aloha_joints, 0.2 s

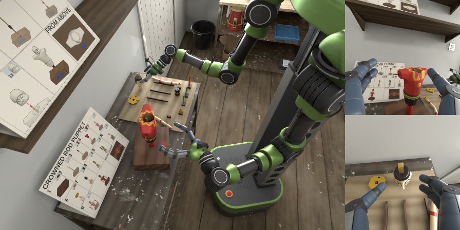R joints 34 6 96 49 -72 60, 599 -458 881, 64 -30 -71, -42 -91 1, 70, tips 0 -44 146, 12 43 147, -12 43 147. L joints 17 -10 114 100 -90 6, 520 130 1092, 81 -55 21, -57 -82 1, 106, tips 0 62 145, 12 -61 147, -12 -61 147. Torso joints 636. Base. Camera 560 616 1877, -7 -60 -80, -99 15 -4
[0.297, -0.179, 1.987, 1.739, -1.569, 0.107, 0.84, 0.000, 0.062, 0.145, 0.012, -0.061, 0.147, -0.012, -0.061, 0.147, 0.596, 0.097, 1.675, 0.861, -1.255, 1.047, 0.55, 0.000, -0.044, 0.146, 0.012, 0.043, 0.147, -0.012, 0.043, 0.147, 0.636, 0.000, 0.000, 0.000]

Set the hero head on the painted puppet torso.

[0.296, -0.179, 1.986, 1.739, -1.568, 0.107, 0.84, 0.000, 0.062, 0.145, 0.012, -0.061, 0.146, -0.012, -0.062, 0.147, 0.590, 0.135, 1.587, 0.871, -1.218, 1.012, 0.55, 0.000, -0.044, 0.146, 0.012, 0.043, 0.147, -0.012, 0.043, 0.147, 0.636, 0.000, 0.000, 0.000]
